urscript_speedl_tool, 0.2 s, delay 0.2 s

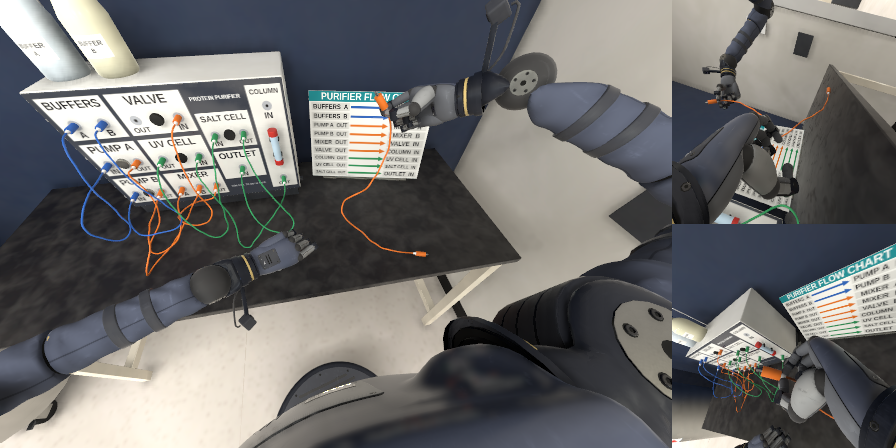R 87 214 443, -93 32 -18, -8 32 95, 0, tips 17 36 106, 19 52 108, 7 45 62, -10 43 56, -22 42 51. L -82 491 311, 35 63 70, -84 54 -5, 21, tips 17 -22 107, 17 -72 108, 6 -44 74, -10 -40 66, -21 -39 59. Base. Head -22 52. Camera 599, 0 78 62, 100 0 0

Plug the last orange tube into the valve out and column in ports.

speedl(in_tool([0.183, -0.123, 0.095, 0.40, 0.59, 0.07]), a=5) # right
rq_move(255) # right
set_thumb([0.000, 0.000, 0.000]) # right
set_index([-0.002, 0.004, 0.001]) # right
set_middle([0.000, 0.000, 0.000]) # right
set_ring([0.000, 0.000, 0.000]) # right
set_little([0.000, 0.000, 0.000]) # right
speedl(in_tool([0.033, -0.028, 0.040, 0.18, -0.14, 0.48]), a=5) # left
rq_move(198) # left
set_thumb([0.000, 0.000, 0.000]) # left
set_index([0.000, 0.000, 0.000]) # left
set_middle([0.000, 0.000, 0.000]) # left
set_ring([0.000, 0.000, 0.000]) # left
set_little([0.000, 0.000, 0.000]) # left
set_base([0.000, 0.000, 0.00])
set_head([0.00, 0.00])
